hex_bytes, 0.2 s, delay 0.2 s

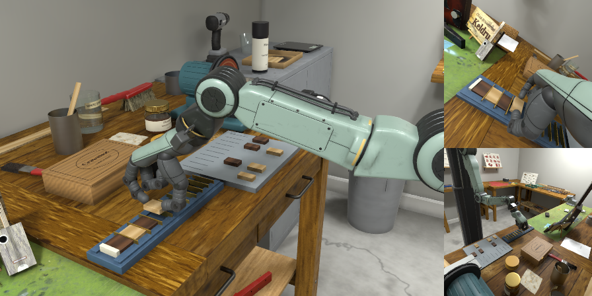R -131 420 673, -5 100 -9, -86 0 51, 18, tips 23 31 129, 23 82 130, 8 54 76, -13 51 67. Base. Camera 463, -1 41 91, 100 2 0

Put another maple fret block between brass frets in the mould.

80280280A7E98157FEFA4800800800800800800800800800800800800800800800
